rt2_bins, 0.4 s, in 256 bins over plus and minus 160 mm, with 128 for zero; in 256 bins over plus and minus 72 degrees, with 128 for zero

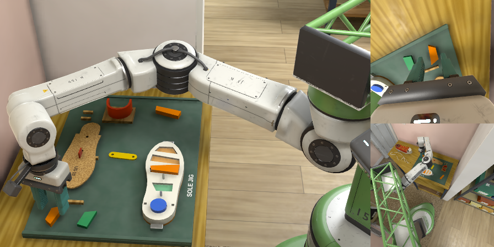R 769 -401 54, 0 1 -100, 48 -88 -1, 42. Base. Camera 1080 375 939, -52 -57 -64, -73 68 -1

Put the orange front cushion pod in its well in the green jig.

0 131 127 125 128 128 130 140 128 128 128
